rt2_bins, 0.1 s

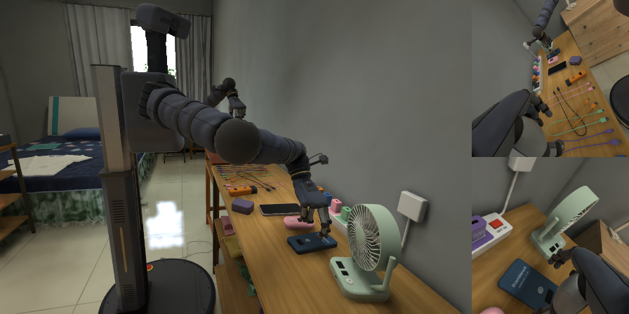R 496 -406 67, 0 -1 -100, 12 -99 1, 81, tips 15 -1 124, 24 95 125, 6 95 125, -10 40 66, -21 39 59. L 400 269 274, 0 0 -100, -29 96 0, 28, tips 15 -17 124, 15 -76 125, 7 -43 74, -10 -40 66, -21 -39 60. Base. Camera 139 -950 442, 21 94 -28, 98 -21 3

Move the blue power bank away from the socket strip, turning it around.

0 128 128 127 128 128 128 40 128 128 128 128 128 128 128 128 128 128 128 128 128 128 128 128 128 128 128 128 128 181 128 128 128 128 128 128 128 128 128 128 128 128 128 128 128 128 128 128
